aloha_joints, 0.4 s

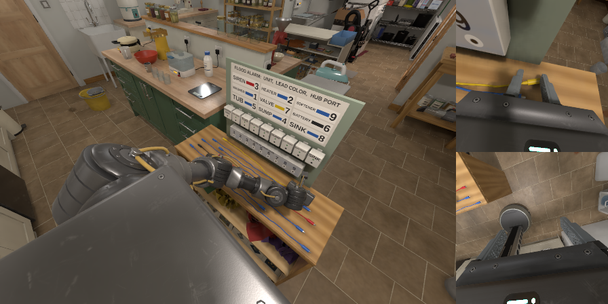R joints -20 134 30 127 -64 33 155, 392 -383 442, 0 0 -100, 0 -100 0, 110. L joints 41 20 -78 77 11 -58 -108, 651 136 30, 76 5 -64, 6 -100 0, 35. Torso joints 870. Base. Head 48 47. Camera 104 58 745, 46 51 -73, 74 -67 0
[0.707, 0.346, -1.365, 1.344, 0.190, -1.014, -1.881, 0.32, -0.356, 2.344, 0.531, 2.222, -1.119, 0.575, 2.706, 1.00, 0.870, 0.000, 0.000, 0.000, 0.838, 0.821]

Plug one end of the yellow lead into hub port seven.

[0.721, 0.485, -1.338, 1.442, -0.013, -0.771, -1.921, 0.32, -0.357, 2.343, 0.530, 2.221, -1.120, 0.575, 2.704, 1.00, 0.870, 0.000, 0.000, 0.000, 0.835, 0.821]
